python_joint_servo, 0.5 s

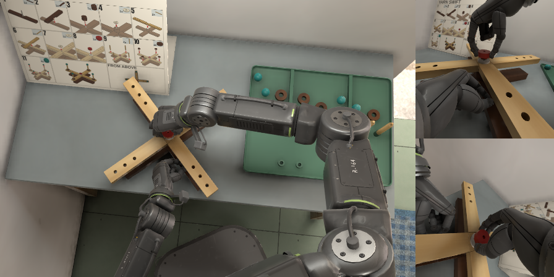R joints 45 34 -74 89 63 -43 -15, 485 -53 100, -1 1 -100, 45 89 0, 24, tips 13 22 104, 21 57 105, 5 59 105, -8 34 48, -18 34 44. L joints -1 13 -47 90 -20 -28 92, 402 -52 33, 15 -68 -71, -98 -20 0, 0, tips 15 -33 104, 14 -44 104, 6 -37 61, -8 -34 55, -18 -33 49. Torso joints 855. Base. Camera 186 -37 1130, 23 -10 -97, -40 -92 0
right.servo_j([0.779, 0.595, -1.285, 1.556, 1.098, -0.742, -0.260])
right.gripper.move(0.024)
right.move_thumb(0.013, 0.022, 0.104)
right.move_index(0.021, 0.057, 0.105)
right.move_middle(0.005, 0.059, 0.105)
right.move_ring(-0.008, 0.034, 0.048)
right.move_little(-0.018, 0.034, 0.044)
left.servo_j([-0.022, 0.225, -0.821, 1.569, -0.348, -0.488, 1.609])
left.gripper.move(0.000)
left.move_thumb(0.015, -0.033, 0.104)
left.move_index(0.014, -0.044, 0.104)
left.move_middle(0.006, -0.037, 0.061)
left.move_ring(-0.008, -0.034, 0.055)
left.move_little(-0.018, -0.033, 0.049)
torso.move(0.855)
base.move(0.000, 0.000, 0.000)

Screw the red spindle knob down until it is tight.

right.servo_j([0.450, 0.408, -1.012, 1.738, 0.047, -1.231, 0.995])
right.gripper.move(0.008)
right.move_thumb(0.014, 0.040, 0.098)
right.move_index(0.018, 0.047, 0.102)
right.move_middle(0.005, 0.049, 0.102)
right.move_ring(-0.009, 0.036, 0.047)
right.move_little(-0.018, 0.035, 0.043)
left.servo_j([-0.020, 0.223, -0.822, 1.558, -0.348, -0.489, 1.608])
left.move_thumb(0.013, -0.032, 0.104)
left.move_index(0.013, -0.046, 0.105)
left.move_middle(0.006, -0.037, 0.060)
